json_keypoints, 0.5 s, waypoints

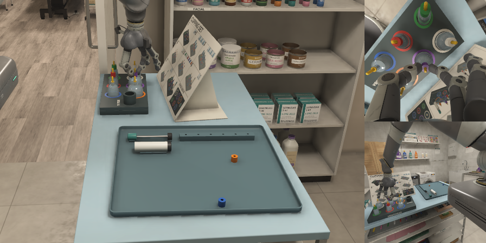R 501 472 92, -3 13 -99, 72 69 7, 11, tips 0 -18 175, 30 95 177, 0 16 177, -30 94 176. Base. Camera 546 -1117 703, 8 88 -46, 100 -7 3
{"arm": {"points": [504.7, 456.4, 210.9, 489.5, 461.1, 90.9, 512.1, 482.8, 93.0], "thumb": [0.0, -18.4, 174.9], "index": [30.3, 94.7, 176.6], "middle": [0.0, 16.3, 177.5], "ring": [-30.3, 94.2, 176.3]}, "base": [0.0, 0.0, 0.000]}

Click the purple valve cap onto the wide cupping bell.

{"arm": {"points": [505.1, 457.2, 214.2, 487.9, 459.7, 94.1, 513.7, 484.6, 96.3], "thumb": [0.0, -22.0, 175.3], "index": [30.3, 94.6, 176.7], "middle": [0.0, 19.3, 177.9], "ring": [-30.3, 94.3, 176.2]}, "base": [0.2, 0.1, 0.000]}
